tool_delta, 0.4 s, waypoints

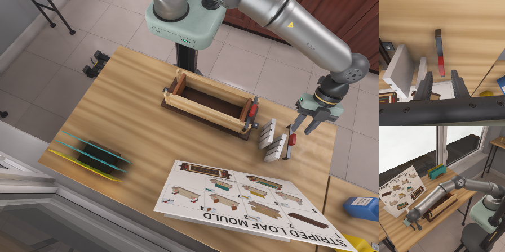R 386 602 203, -12 89 -43, 96 0 -28, 33. Base. Camera 701, 1 94 33, 100 -1 0

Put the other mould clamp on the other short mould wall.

R500500549501500500500 B500500500
